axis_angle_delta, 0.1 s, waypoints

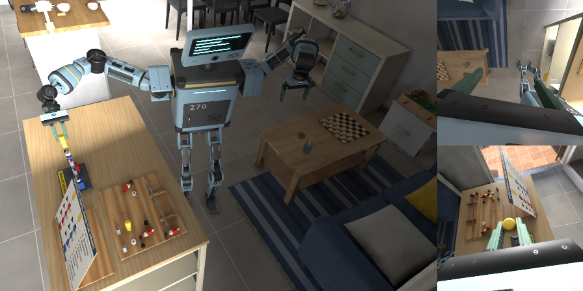R 282 -719 374, 71 18 -69, 25 -97 0, 25. L 334 366 513, 0 0 -100, 0 -100 0, 110. Base. Camera 1423 -359 1403, -67 23 -71, 25 97 8

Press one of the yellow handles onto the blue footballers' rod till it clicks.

right position: -0.1 0.0 -0.2; rotation: 0.43 0.55 0.72 0.2; gripper: 3.9
left position: 0.0 0.0 0.0; rotation: -0.07 -0.96 0.25 0.1
base: 0.0 0.0 0.0
